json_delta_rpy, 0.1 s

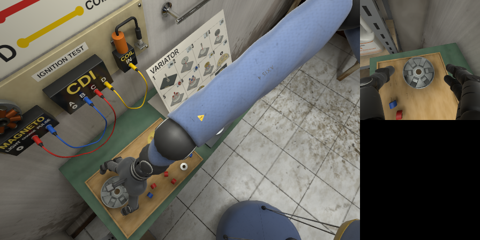R 803 242 100, 27 53 -80, 93 -36 8, 125, tips 0 -74 177, 15 73 178, -15 73 178. Base. Camera 643 140 750, 22 -32 -92, -77 -64 4

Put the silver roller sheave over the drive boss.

{"arm": {"position": {"x": 2.1, "y": 4.2, "z": -10.2}}}
